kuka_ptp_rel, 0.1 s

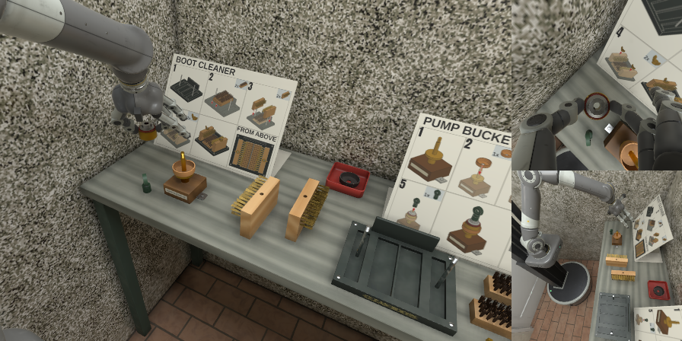R joints -60 31 -41 95 31 46 36, 645 359 148, 35 31 -89, 66 -75 0, 40, tips 0 -33 175, 30 99 175, 0 31 178, -30 103 173. Torso joints 689. Base. Camera 106 -239 586, 72 35 -60, 47 -88 6

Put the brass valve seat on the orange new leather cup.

PTP_REL {A1 -1.24, A2 -2.15, A3 -2.22, A4 1.68, A5 -1.28, A6 0.26, A7 1.14}
GRIP(25.9)
SET_index({index_x 0.0, index_y -2.2, index_z 0.8})
SET_ring({ring_x 0.0, ring_y -4.9, ring_z 2.4})
SET_torso({t1 -0.8})
